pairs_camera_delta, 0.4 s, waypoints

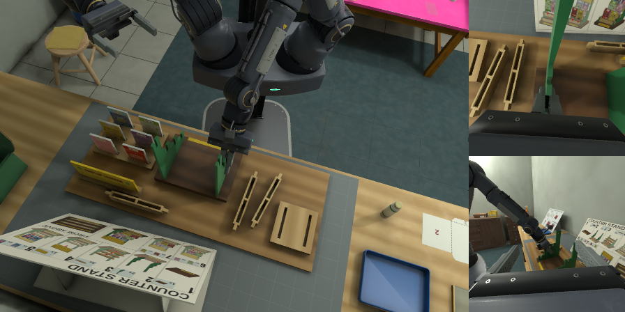R -247 -283 783, 76 62 -22, -64 61 -47, 110. L -28 35 884, -20 84 50, -95 -29 11, 6. Base. Camera 874, 5 -48 -88

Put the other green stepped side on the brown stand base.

R: position x=+0 y=+0 z=+0 rotation rx=-0.1 ry=-0.1 rz=+0.0 | L: position x=+0 y=+1 z=+3 rotation rx=+0.0 ry=-0.2 rz=-0.3 grip=+13 | base forward=+0 left=+0 turn_left=+0.0
